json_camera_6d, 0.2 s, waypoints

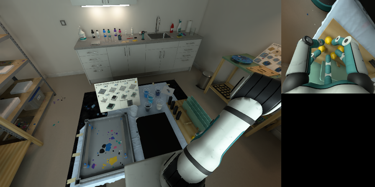R 464 376 817, 0 72 70, 5 -69 72, 44, tips 0 -30 146, 29 -10 146, 18 24 146, -17 24 146, -29 -10 146. Base. Camera 915, 0 -72 -70
{"arm": {"position": [0.464, 0.376, 0.817], "rotation": [-0.999, -0.034, 0.036, 0.050, -0.695, 0.718], "gripper": 0.044, "thumb": [0.000, -0.030, 0.146], "index": [0.029, -0.010, 0.146], "middle": [0.018, 0.024, 0.146], "ring": [-0.017, 0.024, 0.146], "little": [-0.029, -0.010, 0.146]}, "base": [0.000, 0.000, 0.000]}

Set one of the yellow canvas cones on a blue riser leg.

{"arm": {"position": [0.464, 0.383, 0.824], "rotation": [-0.999, -0.031, 0.040, 0.051, -0.695, 0.717], "gripper": 0.044, "thumb": [0.000, -0.030, 0.146], "index": [0.028, -0.009, 0.146], "middle": [0.018, 0.025, 0.147], "ring": [-0.018, 0.025, 0.147], "little": [-0.029, -0.010, 0.146]}, "base": [0.000, 0.000, 0.000]}
